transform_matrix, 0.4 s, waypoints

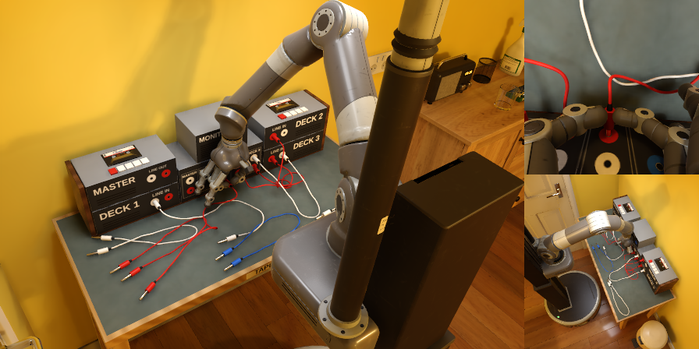R 599 8 47, 9 0 -100, -3 100 0, 5, tips 0 -17 159, 30 94 177, 0 11 160, -30 95 176. Camera -363 570 996, 63 -45 -63, -55 -83 4
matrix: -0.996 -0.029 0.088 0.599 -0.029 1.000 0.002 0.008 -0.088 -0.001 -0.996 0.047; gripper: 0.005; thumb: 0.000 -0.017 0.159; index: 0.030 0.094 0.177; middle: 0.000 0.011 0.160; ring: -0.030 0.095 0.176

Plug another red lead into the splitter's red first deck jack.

matrix: -0.991 -0.052 0.121 0.599 -0.050 0.999 0.012 0.008 -0.121 0.006 -0.993 0.048; gripper: 0.000; thumb: 0.000 -0.018 0.159; index: 0.030 0.094 0.176; middle: 0.000 0.011 0.161; ring: -0.030 0.094 0.176
